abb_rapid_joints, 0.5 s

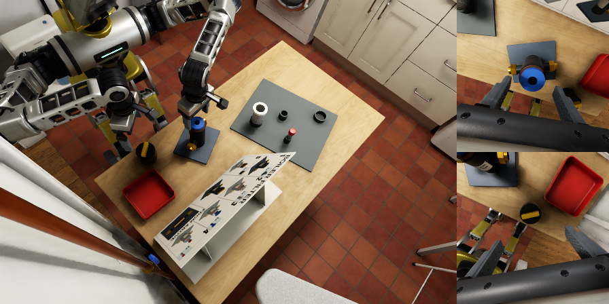R joints 115 31 -86 102 -66 101 -152, 386 -94 1058, 0 0 -100, 72 -69 0, 108. L joints 128 24 -113 89 -56 86 -110, 448 94 1035, 0 1 -100, 23 -97 -1, 74. Torso joints 335. Base. Camera 855 -196 1819, -29 34 -90, 63 77 9
T_ROB_R: MoveAbsJ [114.7,31.0,-86.0,101.6,-65.6,101.4,-152.1], vmax, fine, tool0;
T_ROB_R: g_MoveTo 107.9;
T_ROB_L: MoveAbsJ [127.7,23.6,-113.1,88.8,-55.9,86.1,-110.1], vmax, fine, tool0;
T_ROB_L: g_MoveTo 73.6;
Set_torso [334.8];
Set_base [0.0,0.0,0.0];

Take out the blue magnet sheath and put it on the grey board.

T_ROB_L: MoveAbsJ [126.5,24.1,-113.6,90.1,-57.1,84.6,-109.6], vmax, fine, tool0;
